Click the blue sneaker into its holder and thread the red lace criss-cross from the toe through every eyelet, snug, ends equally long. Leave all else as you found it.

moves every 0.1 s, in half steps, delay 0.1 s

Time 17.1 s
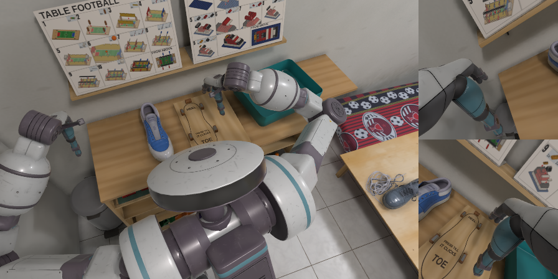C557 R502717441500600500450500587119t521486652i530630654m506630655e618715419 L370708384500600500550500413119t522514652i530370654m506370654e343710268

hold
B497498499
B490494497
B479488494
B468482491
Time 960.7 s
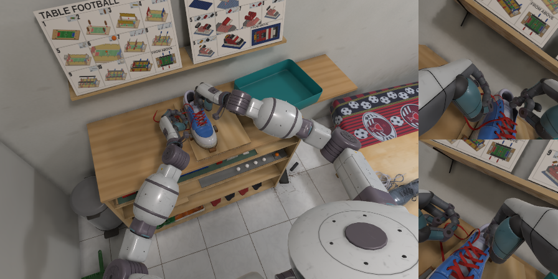C557 R484731449460589523445456571000t530554600i526560654m508554593e628724388 L466733434543534584586512451000t524451633i529437635m509444578e430748270

hold
R499506502 L501502503503500497500
R499514504 L501504503504502495500
R499520504 L502508505505502493500
R499520504 L501506504506502494500
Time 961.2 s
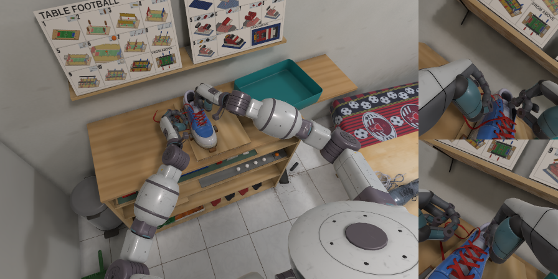C557 R484733449460589523445456571000t530554600i526560654m508554593e628725387 L467734434544532584586511450000t524451633i529437635m509444578e431749270

R499520504e501502498 L503506503506502494500
R499520502 L501506503504502495500
R499512502 L502504501503500497500
hold
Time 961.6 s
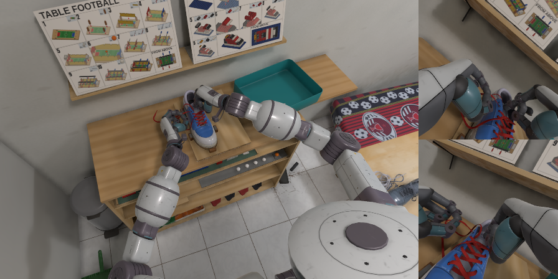C557 R483737450460589523445456571000t530554600i526560654m508554593e628726387 L467735435547527584586509449000t524451633i529437635m509444578e433752269

Rt500501500
L499500502
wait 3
Rt499501500
hold
L503502503501500498500
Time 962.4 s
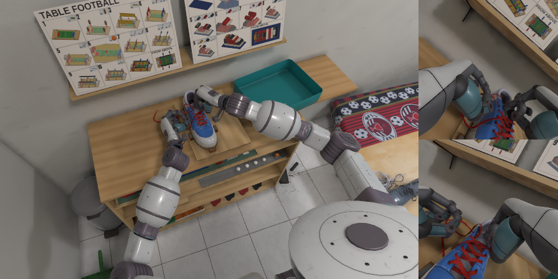C557 R483737450460589523444456571000t530554600i526560654m508554593e628726387 L467735435546526585586509450000t524451633i529437635m509444578e434753269

L506504506503500497500
L508508507505500493500
L507510505507498492500e522524499
L508508503510496489500
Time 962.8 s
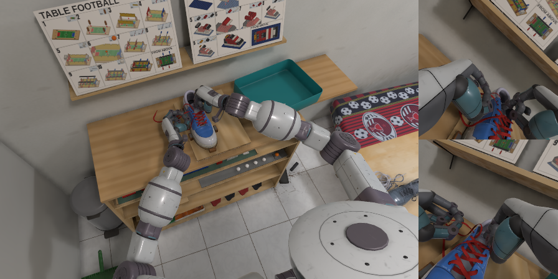C557 R483737450460589523445456571000t529555600i526560654m508554593e627726387 L468736436547523585586507450000t524451633i529437635m509444578e436755270

Rt500502499 L509508503510498489500
L509510503508500488500
L507506505508500490500
Rt500501500 L508508503505498493500
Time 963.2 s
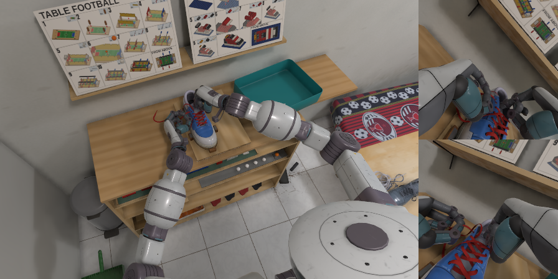C557 R483737450460589523445456571000t530555599i526560654m508554593e628726387 L470736436548513587587504451000t524451633i529437635m509444578e442761269

L507504505503498497500
hold
hold
hold
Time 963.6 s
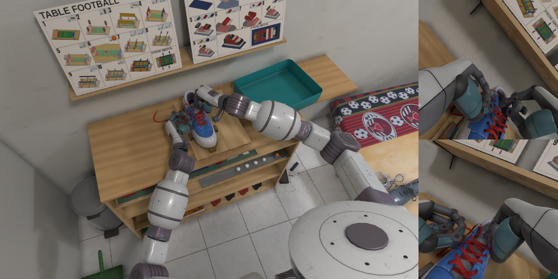C557 R483737450460589523445456571000t530555600i526561654m508554593e628726387 L471737437547510588588503452000t524451633i529436636m509444578e446765270

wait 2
L503498503492504506500
L506494506483508511500
L504492508479512516500e426418518
L504496506477512517500e427410520
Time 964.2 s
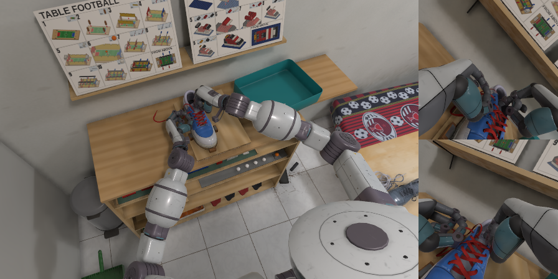C557 R483737450460589523445456571000t530555600i526561654m508554593e628726387 L472737437549517586586504450000t524451633i529436636m509444578e441760271

L502494505474512518500
L504492506472514518500
L506494508472514518500
L504496506478512515500
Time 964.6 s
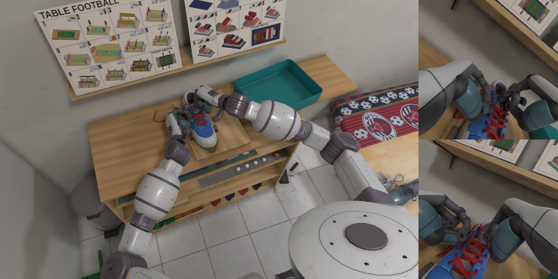C557 R483737450460589523445456571000t530555599i526561654m508554593e628726387 L474736438553537577581505442000t524451633i529436636m509444578e428742276

L501498503486506510500
hold
hold
Rt501500500 L501500503500502500500
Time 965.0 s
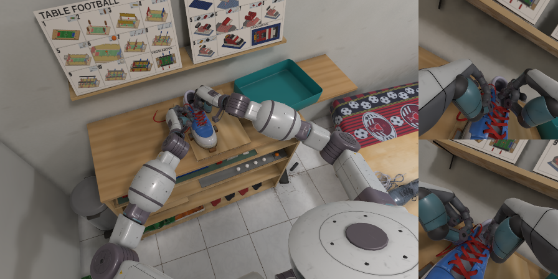C557 R483737450460589523445456571000t530555599i526561654m508554593e627726387 L475736439553548569578504437000t524451633i529436636m509444578e424733279

hold
hold
R498500499
R499494497 L502500501
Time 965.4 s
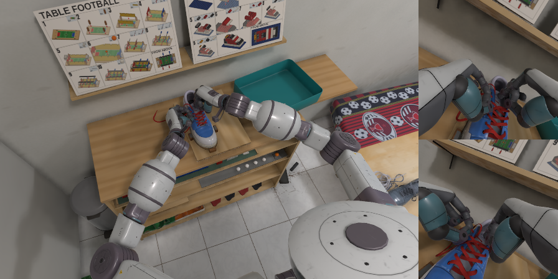C557 R483737450460589523444457571000t530555600i526560654m508554593e628726387 L475736439554548569577504437000t524451633i529436636m509444578e424733279

R501490496t499500500 L504500501
R503486497 L506500502
R503486499
R501486498
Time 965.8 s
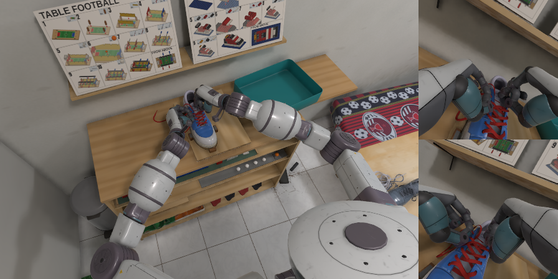C557 R484735449460589523445456571000t530554600i526560654m508554593e628726387 L475736439554548569577504437000t524451633i529436636m509444578e424733280

R501484498
R501480498
R497466501
R501456504
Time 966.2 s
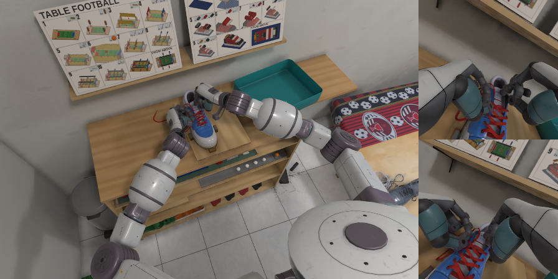C557 R484732449460589523445456571000t530554600i526560654m508554593e628724388 L476736439554548569577504437000t524451633i529436636m509444578e424733280

R520458509e516470510
R545472512
R562484512501504504500
R566500505502508511500
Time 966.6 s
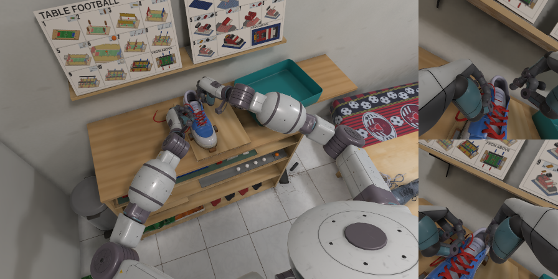C557 R488724451460589524445456571000t530554600i526560654m508554593e631719389 L475736439554548569577504437000t524451633i529436636m509444578e424733280

R551514489506520524500
R532522475512530536500
R519528464514534543500
R515528463516536544500
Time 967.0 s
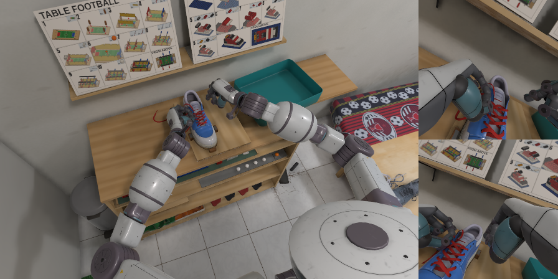C557 R498725449450580533462446575000t530554600i526560654m508554593e641732382 L476736439554548569577504437000t524451633i529436636m509444578e424733280

R515528465516538544500e467644401
R515530465518538545500e453640389
R515530465517540547500e441632379
R513528464517538542500
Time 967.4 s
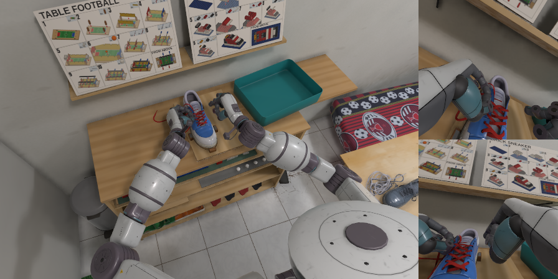C557 R501729443440558555500432573000t530554600i526560654m508554593e637760363 L476736439554548569577504437000t524451633i529436636m509444578e424733280

R506518477511524527500
hold
hold
R498502499
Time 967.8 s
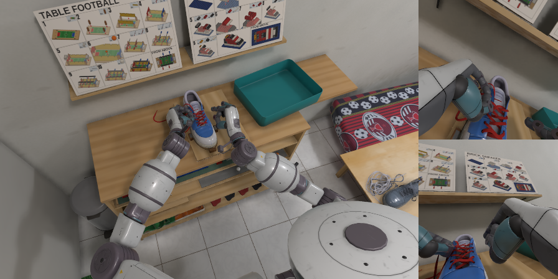C557 R503732439440541569526429565000t530554600i526560654m508554593e628775347 L475736439554548569577504437000t524451633i529436636m509444578e424733280

hold
hold
hold
R498502499
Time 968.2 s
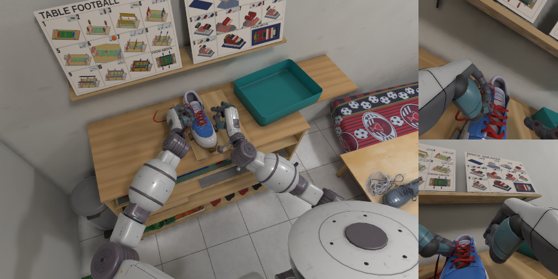C557 R503732438440541569527429565000t530554600i526560654m508554593e627776346 L476736439554548569577504437000t524451633i529436636m509444578e424733280

hold
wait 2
Lt501492496i501508495m500500501
Lt501498498i500500497m500501506
Lt500505500i499492499m500502510
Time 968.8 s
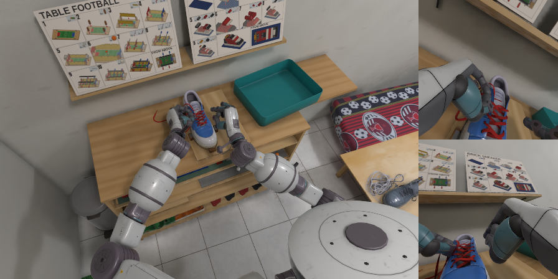C557 R503732438440541569527429565000t530554600i526560654m508554593e627776346 L476736439554548569577504437000t524451633i529436636m509444579e424733280

Lt500508500i498489500m500500508
Lt500508501i497489501m500499508
Li498494501m500500506
Li499499500
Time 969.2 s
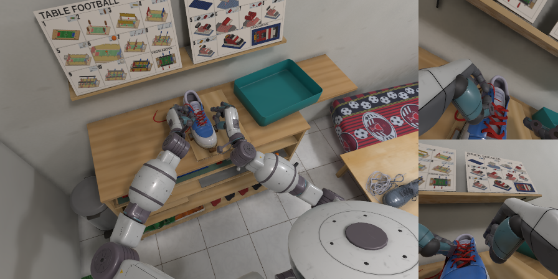C557 R503732438440541569527429565000t530554600i526560654m508554593e627776346 L476736439554548569577504437002t524458633i527425635m509445590e424733280

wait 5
Lt501500501
hold
L497494497
L493484491
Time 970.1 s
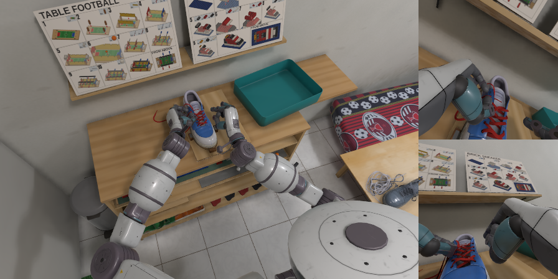C557 R503732438440541569527429565000t530554600i526560654m508554593e627776346 L475736439554548569577504437003t524459633i527425635m509446593e424733280

L489476490495502507500t500499500i500501500
L490476492488508517500t500496498i501503499m500500498e472440507
L491478495480514527500t499499499i500501500m500499500
L492478497473518533500
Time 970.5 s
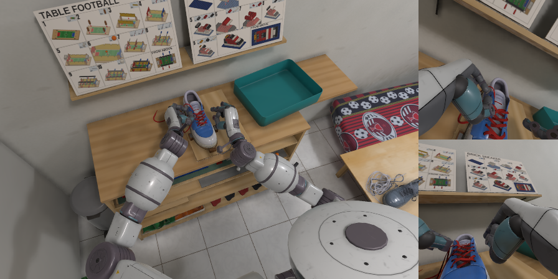C557 R503732438440541569527429565000t530554600i526560654m508554593e627776346 L474733437553554566575506435001t525458633i527426635m509446593e421727280

L496480501470520536500m500500501
L497482503470520536500
L501484504473520535500
L502486505476518532500e505438544
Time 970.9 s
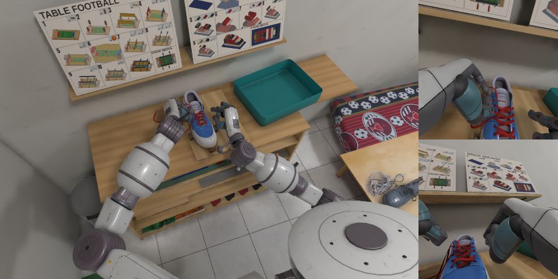C557 R503732438440541569527429565000t530554600i526560654m508554593e627776346 L473730436544577547564510424001t524458633i527426635m509446593e418711287

L506488506477516530500
L506490508477514528500
L507492509477514528500
L509492510479516529500
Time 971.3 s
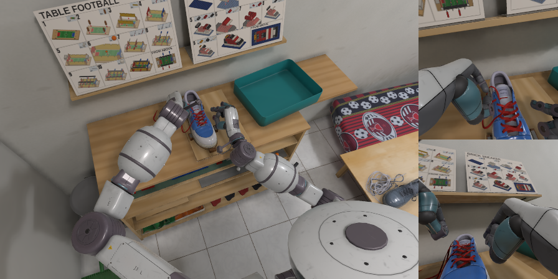C557 R503732438440541569527429565000t530554600i526560654m508554593e627776346 L473728437530591528552509415001t524458633i527426635m509446593e420700296

L511492510479516529500
L509492510479514529500e525454547
L507494509484510522500
hold
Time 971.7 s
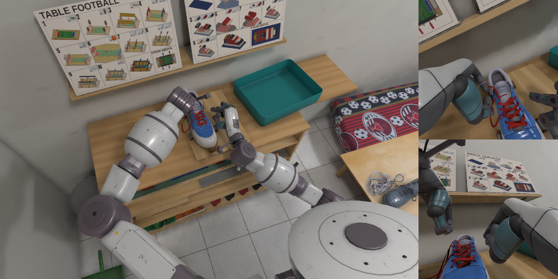C557 R503732438440541569527429565000t530554600i526560654m508554593e627776346 L474728438513599511540505409001t524458633i527426635m509446593e424692306

L500500500497502503500
hold
hold
L518508509490502511500
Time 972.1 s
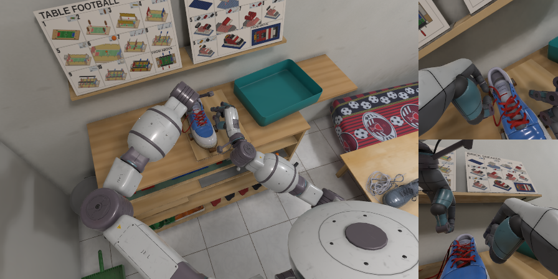C557 R503732438440541569526429565000t530554600i526560654m508554593e627776346 L474727439508599507538504407001t524458633i527426635m509446593e426689308

L537512515480504525500
L548514519476504532500
L542514519477504530500
L526518511484502520500
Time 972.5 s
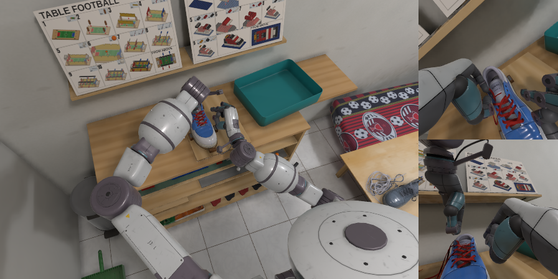C557 R503732438440541569527429565000t530554600i526560654m508554593e627776346 L480729441494600496536498407001t524458633i527426635m509446593e434685318

L510520508
L499524502e506504506
L499522502e500504500
L499516502
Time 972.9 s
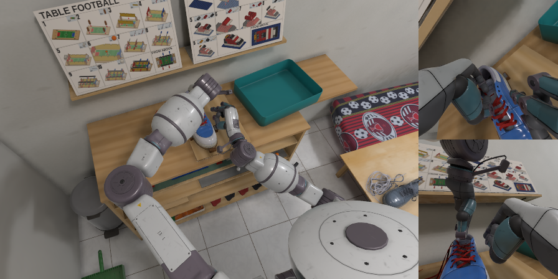C557 R503732438440541569527429565000t530554600i526560654m508554593e627776346 L483734442486598489535495407001t524458633i527426635m509446593e440685324

L499512502
L499510502
L499510502
L499510502
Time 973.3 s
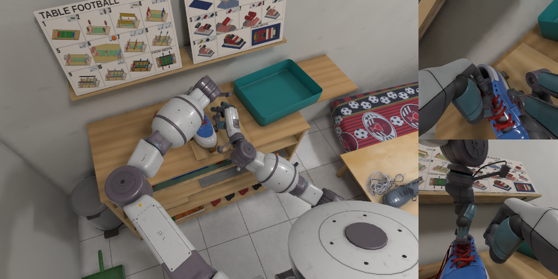C557 R503732438440541569527429565000t530554600i526560654m508554593e627776346 L483737443486598489535495406001t524458633i527426635m509446593e440686324

L499508502
L499506502
hold
hold
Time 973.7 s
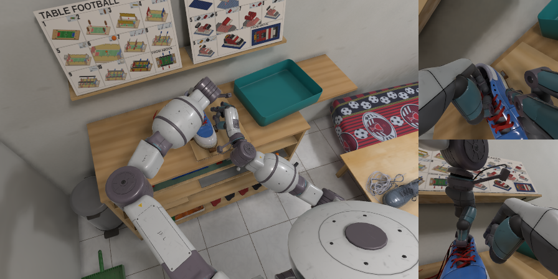C557 R503732438440541569527429565000t530554600i526560654m508554593e627776346 L482738443486598489535495406001t524458633i527426635m509446593e440687324

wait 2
L503502499t500498500i500501500
Lt500495500i500505500
hold
Li500505500
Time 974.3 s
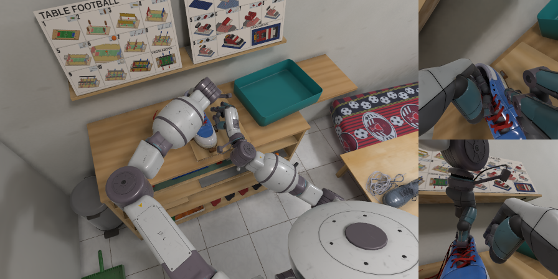C557 R503732438440541569527429565000t530554600i526560654m508554593e627776346 L483739443486598489535495406000t524455633i527429635m509446593e440687324

Lt500497500i500505500
Li500505500
Lt500497501i500505500
Lt501496500i501505499
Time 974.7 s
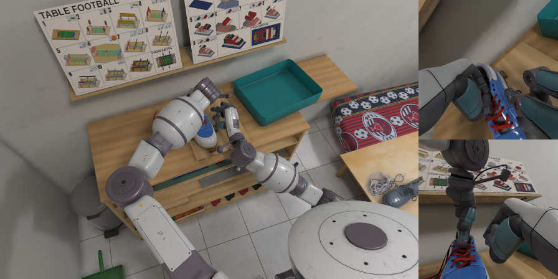C557 R503732438440541569527429565000t530554600i526560654m508554593e627776346 L483739443486598489535495406000t524452633i528434636m509446593e440687324

hold
Lt500495499
Lt500498498i500502498
Lt501496498i501505497m500500497
Lt501494497i501507496m500501496
Lt501492496i502508495
Lt501491495i502509494m500500496
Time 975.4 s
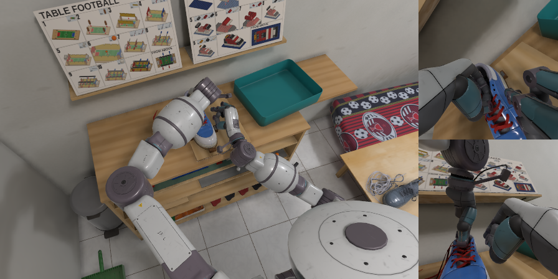C557 R503732438440541569527429565000t530554600i526560654m508554593e627776346 L483739443486598489535495406000t524451634i528435636m509446590e440687324

L500496500m500500496
L502490501m500500496
L503486499m500500496
L504484499m500500496
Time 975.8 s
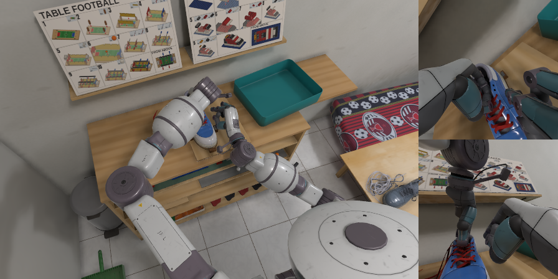C557 R503732438440541569527429565000t530554600i526560654m508554593e627776346 L483738443486598489535495406000t524451634i529436636m509446586e440686324

L504482499m500500496
L504480499m500500497
L503484499m500499497
L503492499
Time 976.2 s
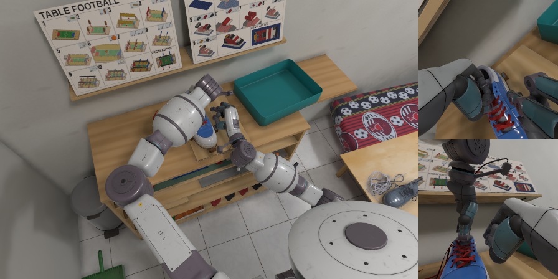C557 R503732438440541569527429565000t530554600i526560654m508554593e627776346 L484734443486598489535495406000t524451634i529436636m509446581e440685325

Lm500498499
Lm500499499
hold
R508492501496498501500 L502498501t501490495i501510494
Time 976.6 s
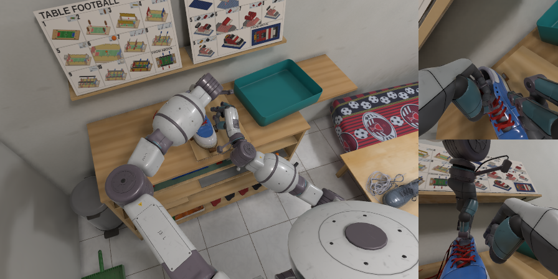C557 R503732438440541569527429565000t530554600i526560654m508554593e627776346 L484733443486598489535495406000t524451634i529436636m509444579e440685325

R525474501487490500500 L508492501
R540460500483482500500 L512484502501500498500
R547456498480478501500e576452544 L516480502505498493500e495492496
R544456497478478501500e577444547 L515478499512496485500e483500483
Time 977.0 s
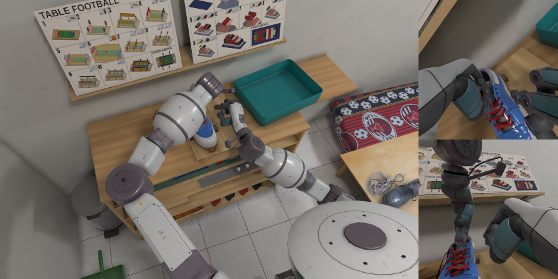C557 R508727438435546560521435573000t530554600i526560654m508554593e633772350 L486731443487599490535495406000t524450634i528436636m509444578e441684325

R544456497478480501500e575438546 L510474495518496479500e470512470
R541456498479480499500e574436542 L500470489524496475500e457520455
R541458498479478499500e573434539 L488464481528500474500
R543456498478478501500e572430536 L479460475533504474500
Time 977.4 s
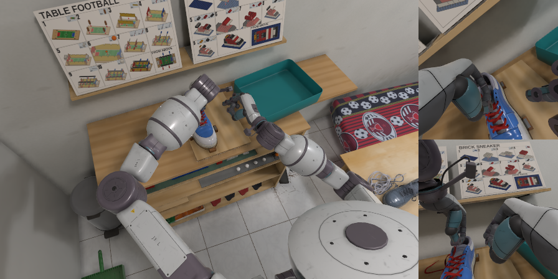C557 R517719437427554542510447584000t530554600i526560654m508554593e649761359 L488725442502600504538503407000t524451634i528436636m509444578e435686320

R544458497478478501500e571428532 L475462474533506474500
R535466498483482500500e558438523 L475460476531506473500
R519482500 L478464477530506470500
L485466484527506467500
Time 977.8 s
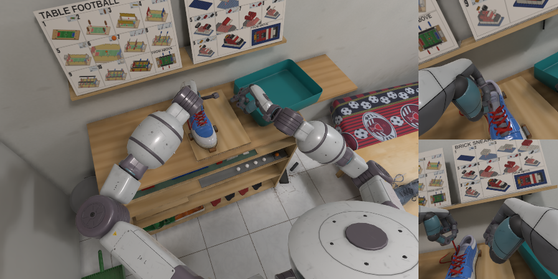C557 R524711435422558525499459591000t530554600i526560654m508554593e663747365 L484716438521594526536517408000t524451634i528436636m509444578e423691304

R497500501498500499500 L491472488522508463500
L498472493519510460500
L502474494517510459500e483528458
L502474494517510459500
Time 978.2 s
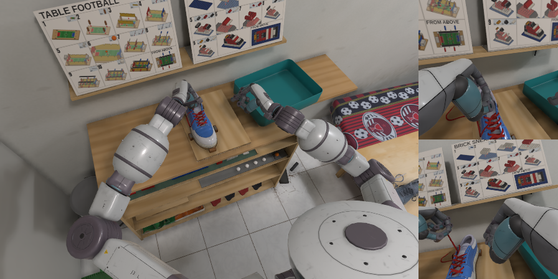C557 R524711436422558524498460592000t530554600i526560654m508554593e664746366 L484709436546581538536522409000t524451634i528436636m509444578e417699292

L502476494515510459500
L501478496515510459500
L501476496517508459500
L504476495516508461500
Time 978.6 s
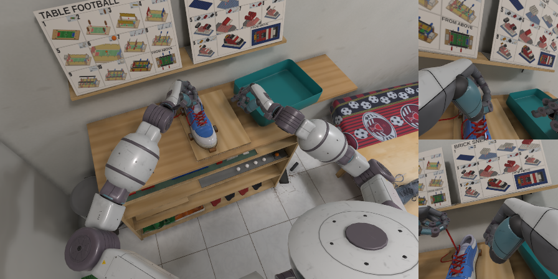C557 R524711436422558524498460591000t530554600i526560654m508554593e664746366 L485702435569560541536521409000t524451634i528436636m509444578e415705285

L506476496515508463500
L505476498515510465500
L506476496515510465500
L506476496515508465500e516548497
